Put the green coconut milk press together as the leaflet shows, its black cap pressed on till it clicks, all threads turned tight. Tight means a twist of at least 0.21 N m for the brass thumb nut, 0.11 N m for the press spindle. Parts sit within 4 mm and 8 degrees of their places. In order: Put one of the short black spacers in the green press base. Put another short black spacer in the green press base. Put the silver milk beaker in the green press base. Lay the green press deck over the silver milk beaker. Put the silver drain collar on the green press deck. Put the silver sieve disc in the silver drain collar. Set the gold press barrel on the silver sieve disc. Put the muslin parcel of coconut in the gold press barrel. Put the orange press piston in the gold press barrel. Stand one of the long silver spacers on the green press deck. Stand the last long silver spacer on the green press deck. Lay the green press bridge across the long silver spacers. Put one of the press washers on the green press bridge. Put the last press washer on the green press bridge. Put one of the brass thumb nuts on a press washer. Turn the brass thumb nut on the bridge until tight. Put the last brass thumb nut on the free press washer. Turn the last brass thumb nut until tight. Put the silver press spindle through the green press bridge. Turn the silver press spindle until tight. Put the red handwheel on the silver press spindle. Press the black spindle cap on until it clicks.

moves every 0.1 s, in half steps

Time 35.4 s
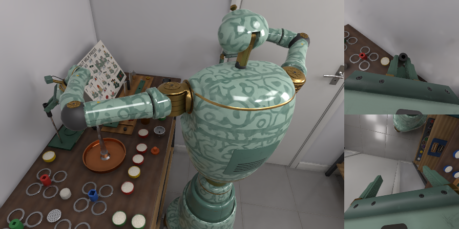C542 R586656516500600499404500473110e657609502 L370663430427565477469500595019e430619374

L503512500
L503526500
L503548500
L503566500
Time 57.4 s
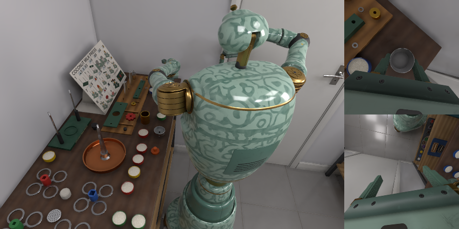C542 R586656516500600499404500473110e657609502 L499715566484587547595500533057e488647473

L493488492
L484474485500498500500e455482493
L468458470500494500500
L455446457498492499500
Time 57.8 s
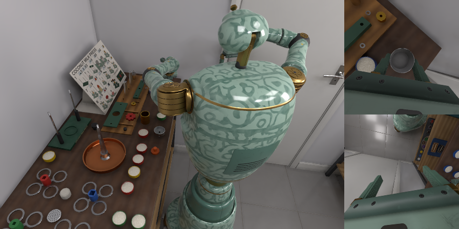C542 R586656516500600499404500473110e657609502 L495710562483587547594500534057e479644472

L442446445498490499500
L430452436498488499500
L421464429498486499500
L416470425500484500500
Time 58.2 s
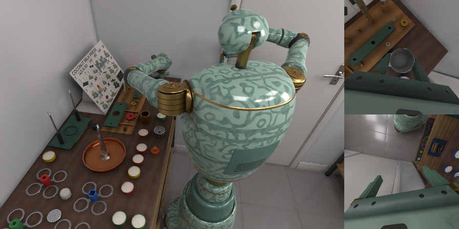C542 R586656516500600499404500473110e657609502 L483701552480587545591500541057e459639462

L416474422500484500500
L417476424497484500500
L417476424497484500500
L416476425498484499500e441474429
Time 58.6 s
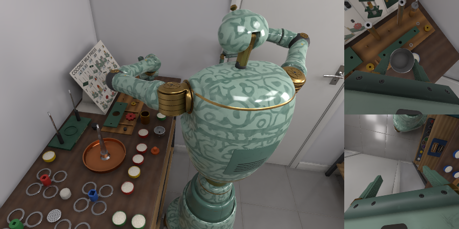C542 R586656516500600499404500473110e657609502 L466696536475587543586500551057e443635448

L415476424500484500500
L416476422500484500500
L416476422498486499500
L416476422498486499500
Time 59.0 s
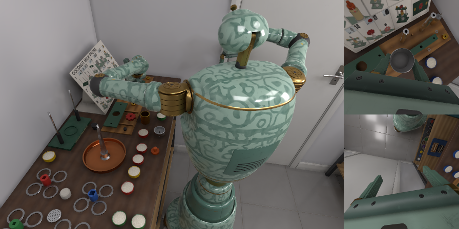C542 R586656516500600499404500473110e657609502 L446690518470587539579500561057e433631431

L416476422500484500500
L416474422499484502500
L416474425497484500500
L416476425498484499500
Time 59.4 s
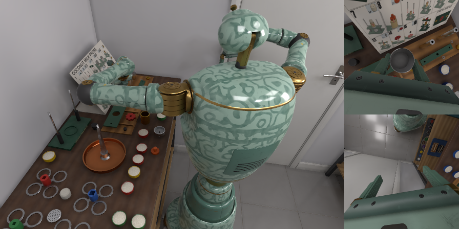C542 R586656516500600499404500473110e657609502 L430685503466587536573500568057e427627413

L416476425500484500500
L417478424500486500500
L421486426500486500500
L422496427499486502500
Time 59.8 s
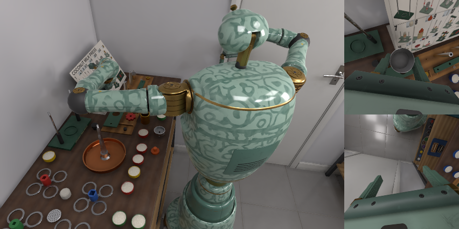C542 R586656516500600499404500473110e657609502 L410681486463587531564500577057e426624397

L425516430499486502500
L426534433500486500500
L427550434500486500500
L429558435500488500500
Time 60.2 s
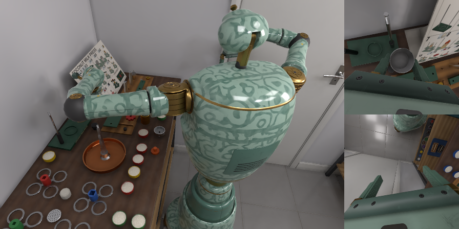C542 R586656516500600499404500473110e657609502 L394687471460587527555500583057e427622387

L432562435502488501500
L433560436502488501500
L438556440499488502500
L443550446499490502500
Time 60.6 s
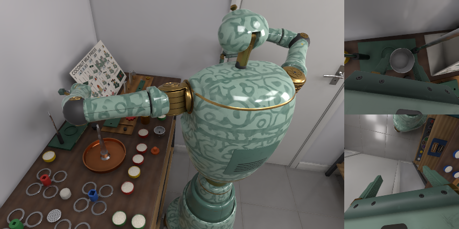C542 R586656516500600499404500473110e657609502 L381699459457587524549500587057e428622384

L458538460500492500500
L474524475500494500500
L489510489
hold
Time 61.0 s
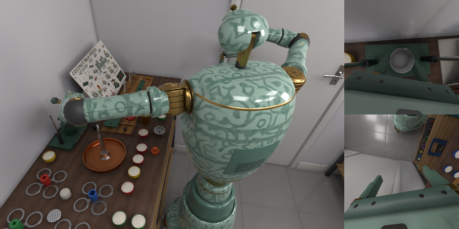C542 R586656516500600499404500473110e657609502 L373706452456587521544500590057e428623384

hold
hold
L501502498
L501508498
L501514498
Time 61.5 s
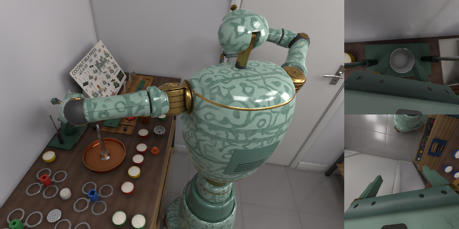C542 R586656516500600499404500473110e657609502 L373707452456587522544500590057e428623385

L501516498499500502500
L501514498
L503510500
L502508501
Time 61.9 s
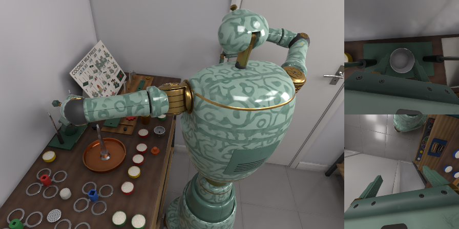C542 R586656516500600499404500473110e657609502 L373710451455587521544501590057e427624386

L500506500
hold
hold
L501504498500500500512
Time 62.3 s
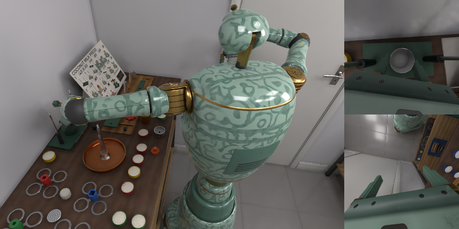C542 R586656516500600500404500473110e657609502 L373711451455587521544501590057e427625386

hold
hold
L500498500
L500496500
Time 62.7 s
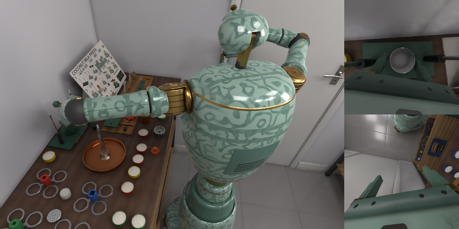C542 R586656516500600499404500473110e657609502 L374711451455587521544501590069e427625386

L500484500
L500472500
L506458502500496500500
L512450504500488497500
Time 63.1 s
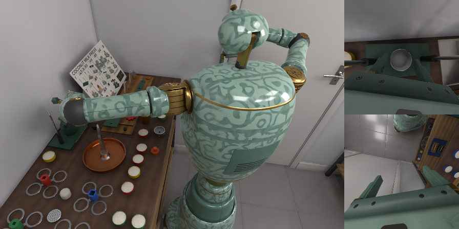C542 R586656516500600499404500473110e657609502 L374706452455587521543501590069e428623384

L520456510498480496500
L526466515498472496503
L530478520498466493500
L536486522498464493500
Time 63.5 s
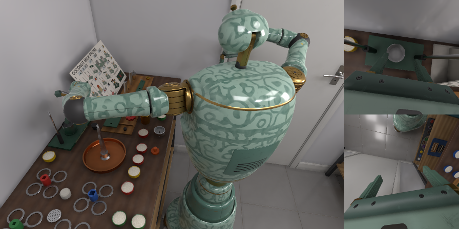C542 R586656516500600499404500473110e657609502 L380698455455589509522501598069e427623386

L537490521498462493500
L537492521500462493505
L539492522500462493500e494506541
L539492522500462493500e495500542
